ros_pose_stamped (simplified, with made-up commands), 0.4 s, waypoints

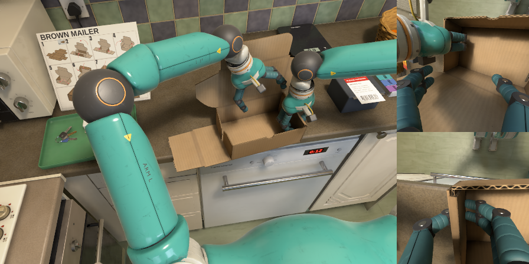R 464 -149 970, 0 -10 -100, -14 99 -10, 3, tips 0 -11 143, 12 10 144, -12 9 143. L 506 -47 1080, 9 -49 -87, -18 85 -50, 106, tips 0 62 146, 12 -61 147, -12 -61 147. Base. Camera -15 184 1617, 62 -5 -79, -14 -99 -5
right_pose: {position: {x: 0.4635, y: -0.1492, z: 0.9701}, orientation: {x: 0.071, y: -0.996, z: 0.049, w: 0.004}}
right_gripper: {position: 0.0032}
right_thumb: {thumb_x: 0.0000, thumb_y: -0.0109, thumb_z: 0.1426}
right_index: {index_x: 0.0115, index_y: 0.0098, index_z: 0.1441}
right_middle: {middle_x: -0.0115, middle_y: 0.0091, middle_z: 0.1427}
left_pose: {position: {x: 0.5055, y: -0.0469, z: 1.0795}, orientation: {x: -0.097, y: 0.961, z: -0.258, w: 0.019}}
left_gripper: {position: 0.1056}
left_thumb: {thumb_x: 0.0000, thumb_y: 0.0619, thumb_z: 0.1458}
left_index: {index_x: 0.0115, index_y: -0.0609, index_z: 0.1465}
left_middle: {middle_x: -0.0115, middle_y: -0.0608, middle_z: 0.1468}
base: {forward: 0.0000, left: 0.0000, turn_left: 0.000}

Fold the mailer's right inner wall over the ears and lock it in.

right_pose: {position: {x: 0.4635, y: -0.1495, z: 0.9664}, orientation: {x: 0.071, y: -0.996, z: 0.046, w: 0.003}}
right_gripper: {position: 0.0000}
right_thumb: {thumb_x: 0.0000, thumb_y: 0.0103, thumb_z: 0.1311}
right_index: {index_x: 0.0115, index_y: -0.0042, index_z: 0.1380}
right_middle: {middle_x: -0.0115, middle_y: -0.0088, middle_z: 0.1328}
left_pose: {position: {x: 0.5259, y: -0.0819, z: 1.0352}, orientation: {x: -0.060, y: 0.983, z: -0.170, w: 0.045}}
left_gripper: {position: 0.1057}
left_thumb: {thumb_x: 0.0000, thumb_y: 0.0620, thumb_z: 0.1451}
left_index: {index_x: 0.0115, index_y: -0.0612, index_z: 0.1469}
left_middle: {middle_x: -0.0115, middle_y: -0.0611, middle_z: 0.1468}
